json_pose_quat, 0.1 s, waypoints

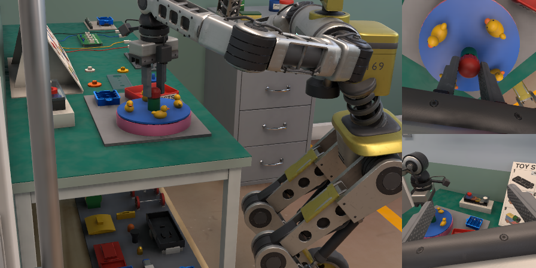R 420 -110 300, 77 64 -7, 63 -74 22, 110. L 487 165 90, 0 0 -100, -75 -66 0, 30. Base. Camera 458 1466 514, -6 -92 -38, -100 5 3
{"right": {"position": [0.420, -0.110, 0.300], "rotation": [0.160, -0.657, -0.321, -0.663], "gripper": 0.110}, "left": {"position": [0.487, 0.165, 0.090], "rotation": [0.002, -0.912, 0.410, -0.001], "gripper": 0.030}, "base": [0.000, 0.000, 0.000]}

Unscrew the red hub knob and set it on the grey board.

{"left": {"position": [0.487, 0.165, 0.086], "rotation": [0.001, -0.999, 0.052, 0.000], "gripper": 0.000}, "base": [0.001, 0.000, -0.001]}
